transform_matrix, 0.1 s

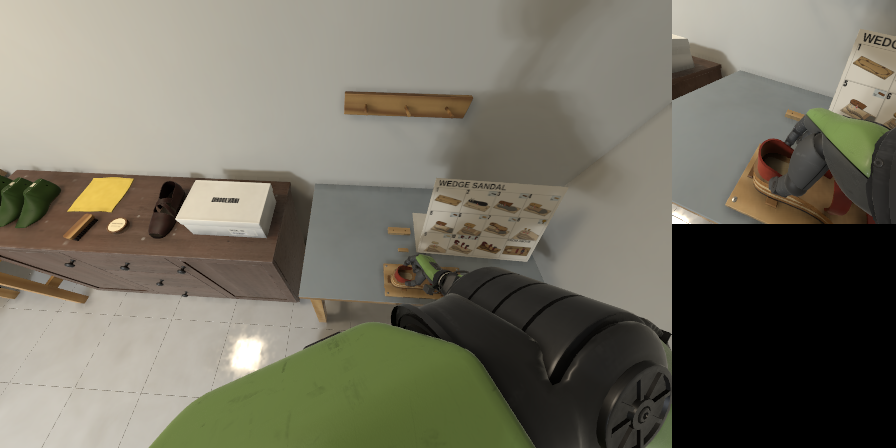R 265 -348 81, 17 33 -93, 90 -43 1, 29, tips 14 15 124, 15 76 125, 7 43 68, -10 41 61. Base. Head -22 58. Camera 114 -26 816, 49 -20 -85, -38 -93 0
matrix: 0.400 0.901 0.165 0.265 0.839 -0.433 0.330 -0.348 0.369 0.007 -0.930 0.081; gripper: 0.029; thumb: 0.014 0.015 0.124; index: 0.015 0.076 0.125; middle: 0.007 0.043 0.068; ring: -0.010 0.041 0.061
base: 0.000 0.000 0.000
head: -0.385 1.012

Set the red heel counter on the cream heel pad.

matrix: 0.406 0.897 0.172 0.265 0.840 -0.441 0.318 -0.348 0.361 0.016 -0.932 0.072; gripper: 0.014; thumb: 0.015 0.038 0.120; index: 0.017 0.055 0.120; middle: 0.007 0.044 0.066; ring: -0.010 0.042 0.059
